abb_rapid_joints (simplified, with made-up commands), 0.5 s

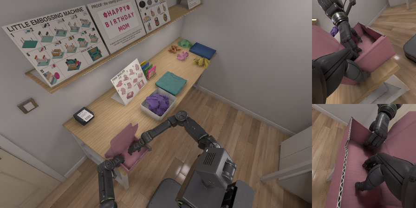R joints 79 32 -103 96 69 -36 15, 517 -17 14, 0 0 -100, 54 84 0, 47, tips 11 10 104, 17 70 105, 3 68 104, -10 69 102, -23 71 92. L joints 70 36 -84 73 113 -61 -70, 544 117 23, 0 -4 -100, 7 100 -4, 11, tips 14 -28 104, 17 -51 103, 3 -51 104, -10 -55 101, -23 -54 92. Torso joints 724. Base. Camera 246 322 1169, 28 -57 -77, -82 -56 12
T_ROB_R: MoveAbsJ [78.8,31.8,-102.9,95.6,68.6,-36.1,15.2], v10, fine, tool0;
T_ROB_R: g_MoveTo 46.8;
T_ROB_R: Set_thumb [11.4,9.8,104.0];
T_ROB_R: Set_index [17.1,70.2,104.8];
T_ROB_R: Set_middle [3.3,68.1,104.5];
T_ROB_R: Set_ring [-10.1,69.3,102.4];
T_ROB_R: Set_little [-23.1,71.0,91.8];
T_ROB_L: MoveAbsJ [70.0,36.4,-84.4,73.1,113.5,-60.9,-70.1], v10, fine, tool0;
T_ROB_L: g_MoveTo 10.8;
T_ROB_L: Set_thumb [13.7,-27.6,103.6];
T_ROB_L: Set_index [17.1,-50.8,103.3];
T_ROB_L: Set_middle [3.4,-51.2,103.5];
T_ROB_L: Set_ring [-9.8,-55.5,101.1];
T_ROB_L: Set_little [-23.1,-54.5,92.0];
Set_torso [724.3];
Set_base [0.0,0.0,0.0];

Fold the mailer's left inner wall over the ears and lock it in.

T_ROB_R: MoveAbsJ [77.7,31.6,-103.3,94.7,68.1,-35.0,14.9], v20, fine, tool0;
T_ROB_R: g_MoveTo 43.2;
T_ROB_R: Set_thumb [12.4,12.3,104.9];
T_ROB_R: Set_index [17.2,70.0,105.7];
T_ROB_R: Set_middle [3.3,68.3,105.3];
T_ROB_R: Set_ring [-10.1,69.5,102.4];
T_ROB_L: MoveAbsJ [68.8,35.9,-83.6,72.0,114.5,-60.5,-71.1], v20, fine, tool0;
T_ROB_L: g_MoveTo 17.0;
T_ROB_L: Set_thumb [12.3,-22.3,104.4];
T_ROB_L: Set_index [18.1,-51.0,105.3];
T_ROB_L: Set_middle [3.5,-52.5,105.5];
T_ROB_L: Set_ring [-10.8,-52.0,102.2];
T_ROB_L: Set_little [-23.2,-52.5,92.0];
Set_torso [723.5];
Set_base [-0.1,0.0,0.0];
